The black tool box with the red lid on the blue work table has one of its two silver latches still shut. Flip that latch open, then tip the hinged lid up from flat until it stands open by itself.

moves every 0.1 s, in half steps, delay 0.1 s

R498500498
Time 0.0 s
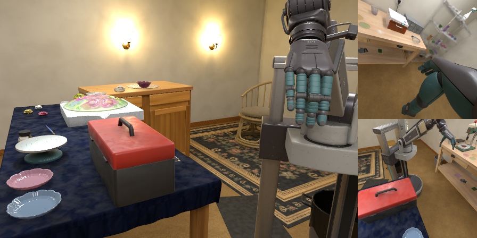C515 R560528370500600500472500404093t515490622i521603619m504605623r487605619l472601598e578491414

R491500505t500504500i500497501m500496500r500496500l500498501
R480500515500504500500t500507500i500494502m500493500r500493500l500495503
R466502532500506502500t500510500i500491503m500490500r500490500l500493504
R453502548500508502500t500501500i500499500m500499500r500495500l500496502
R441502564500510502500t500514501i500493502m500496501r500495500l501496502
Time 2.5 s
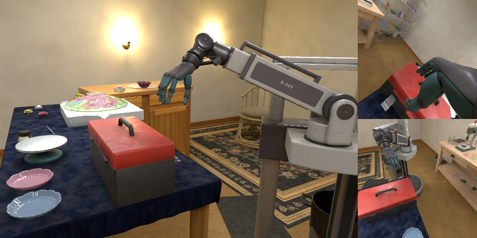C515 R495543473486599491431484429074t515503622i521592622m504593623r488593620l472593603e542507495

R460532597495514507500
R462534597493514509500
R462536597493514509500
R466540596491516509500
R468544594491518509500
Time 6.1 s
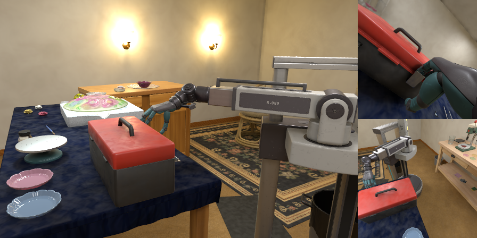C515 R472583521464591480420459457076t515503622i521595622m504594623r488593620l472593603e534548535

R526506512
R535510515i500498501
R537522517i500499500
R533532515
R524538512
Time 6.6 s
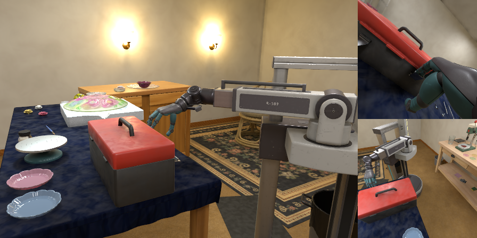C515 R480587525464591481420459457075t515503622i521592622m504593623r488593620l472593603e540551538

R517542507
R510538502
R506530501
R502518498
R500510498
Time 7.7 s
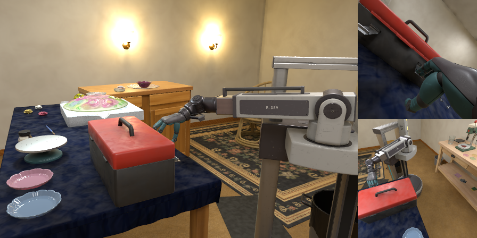C515 R483596526463591480420458457076t515502622i521592622m504593623r488594620l472593603e544560540

R509448466486492524500t500490500i500508498m500510500r500507500l500506497
R506444446484490527500m500506500l500504498
R504446433482490529500r500503500
R498452421480490529500
R493458414480490527500
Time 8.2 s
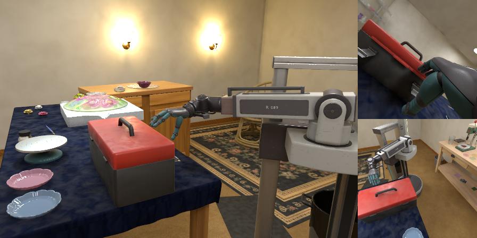C515 R484583516447578466435437458093t514490622i521603619m504605623r487604620l472601599e549559536

R484466409480490527500
R476476413482492527500
R475488427483492521500
R475496443486494516500
R482500462492496511500
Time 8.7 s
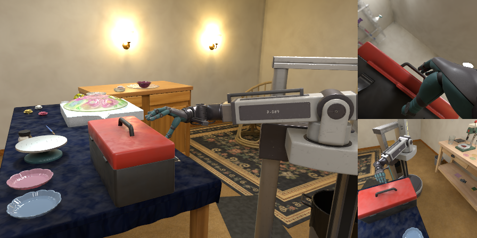C515 R479575495434557451454418466093t515490622i521603619m504605623r487606620l472601599e545565523

R488500478495498507500
R494500489497498505500
R497500492
hold
hold
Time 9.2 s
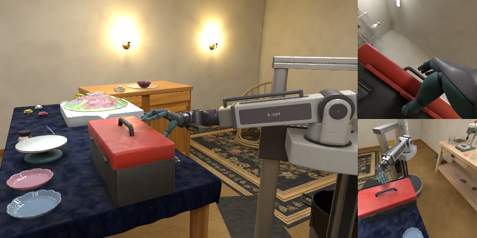C515 R476575489432550447461413469093t515490622i521603619m504605623r487606620l472601599e542569520

hold
R491504497t500504500i500497501m500497500r500497500l500498501
R483506495t500507500i500494502m500493500r500493500l500495503
R487498496t500510500i500491503m500490500r500490500l500493504
R498484500t500510500i500490503m500489500r500490499l500493503
R502464502t500504500i500490502m500489500r500490499l501493503
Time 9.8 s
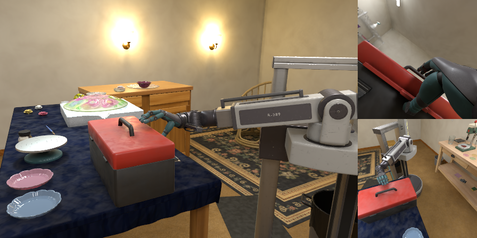C515 R474575489432550446461414469087t515496623i521597621m504599623r487599620l472597601e540569519

R502446500t500496500i500489502m500489500r500490500l501493503
R495428497502500498500i500489501m500489500r500490500l501494502
R489418492i500489500m500489500r500489500l500493502
R477412485505504495500t500499500m500495500r500490500l500492502
R466414479509510491500i500495500m500495500r500495500l500493502
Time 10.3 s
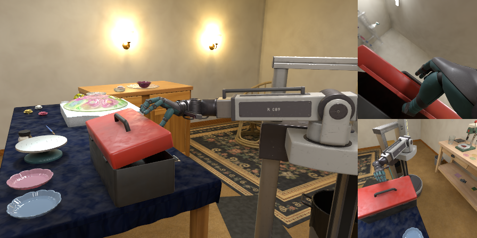C515 R472561489433551447459414468073t515492622i521580623m504581623r488583619l473586605e539557519

R453418471510512486500t499503501i500505500m500499500r500497500l500494501
R444426466511512482500t499509501i500503500m500498499
R435438461513512480500t500514502i500500499m500498499
R433448460515512479500t500513501i500497500
R435458461513510480500t500510501i500497500m500498500r500499500
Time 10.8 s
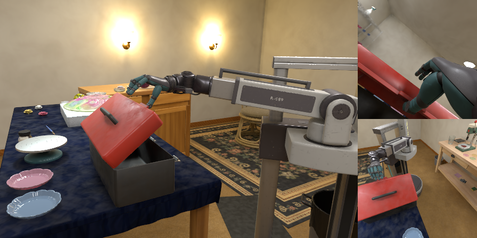C515 R460542482437566459445425465066t515497623i521579623m504577623r488576619l472578607e529533511

R438468465513510480500t500515498i500488499m500489499r500498500l500498501
R440476465511508482500t500515498i500488499m500488499r500494500l500495501
R440480465510506484500t500514498i500488499m500488499r500491500l500492501
R438484463510504486500t500509499i500492500m500492500r500489500l500490500
R435488461508502487500m500490499r500489500l500489500
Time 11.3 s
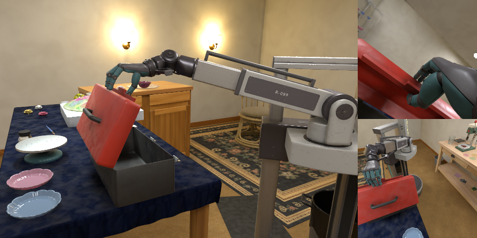C515 R444534474448580471430440462038t515514622i521566622m504568623r488571620l472573608e512516500

R435494461506500489500t500505499i500496500m500489498r500490500l500489500
R438500463505500491500t500504499m500490498r500493500
R444504468t500501500i500499500
R453508473501500496500t500499500i500501500
R464508477502500498500t500498500m500493498
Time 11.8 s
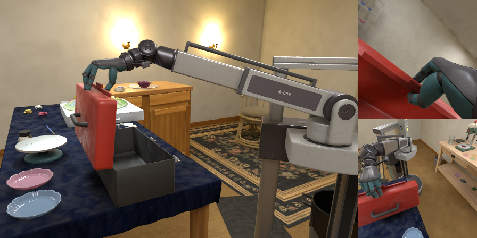C515 R427533465455586476424449459032t515516622i521561622m504565624r488557620l472559608e493510491

R471510482t500498500i500502500m500494498
R480508487t500508500i500509500m500510498r500515500l500513500
R486508490t500506500i500515500m501512499r499520500l501514500
Ri500513500m501510499r500516499l500511500
Ri500506500m500505500r500508499l501508499
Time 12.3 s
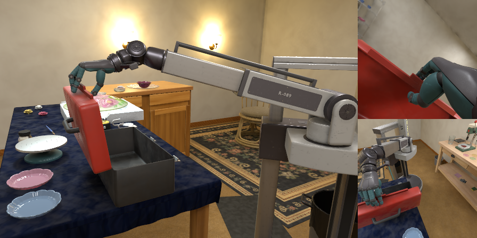C515 R420534461456587476424450459036t515520622i521571624m504570623r487568620l472569608e486510488

Ri500504499l500506499
R501498496i500499499r500500501l501505499
Rl501502500
R502498498t500496500i500501500m500504500r500503500l501504499
R504496499t500492500i500506500m500507500r500508500l500506499
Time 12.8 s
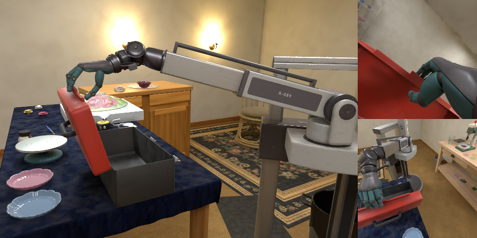C515 R419535461456587476424450459041t515520622i521577623m504575623r487577620l472579607e485511487

R506490499t500489500i500510500m500510500r501512499l500508498
R508484499t500488500i500513499m500511500r501512500l500509497
R512476500t500488500i500511499m500511500r500510500l500508497
R525466504t500489500i500509498m500511500r500509500l500508497
R541458506t500489500i500508498m500511500r500510500l499508497
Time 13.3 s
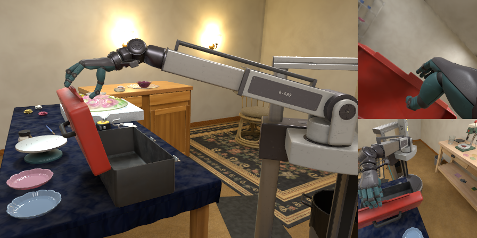C515 R421532461456587476424450459069t515506622i521592622m504589623r488591620l473590604e486508488

R568460508t500489500i500509498m500511500r500509500l500508496
R586470509t500490500i500508498m500509500l499507496
R599480511t500494500
R599488509r500502500
R590494508r500502500
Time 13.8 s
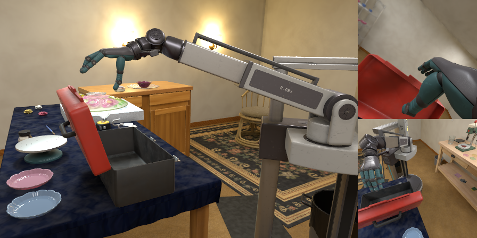C515 R438523464456587476424450459093t515490622i521603619m504604623r488603620l472601599e504502490

R578498506r500502500
R563500504
R549500503r500501500
R531500501
R518500499
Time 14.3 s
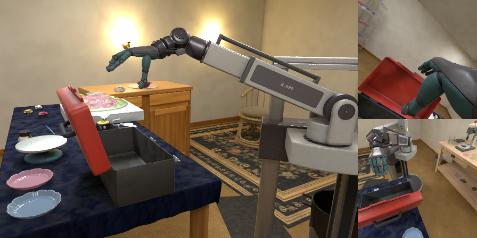C515 R457522467456586476424450459093t515490622i521604619m504605623r488605620l471601599e522502492

hold
hold
hold
hold
hold
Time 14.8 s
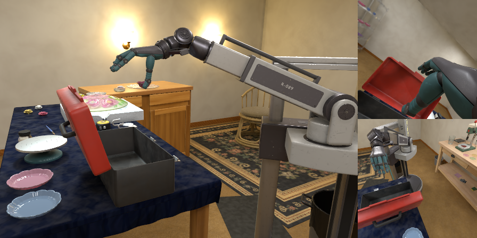C515 R460523467456587476424450459093t515490622i521604619m504605623r488606619l471601599e524502492

hold
hold
hold
hold
hold
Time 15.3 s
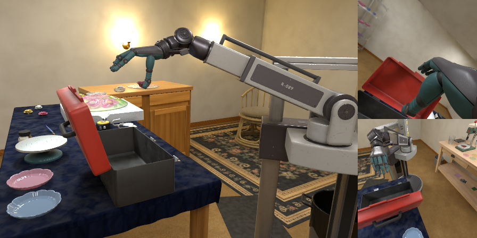C515 R460523467456587476424450459093t515490622i521604619m504605623r488606619l471601599e524502492

done
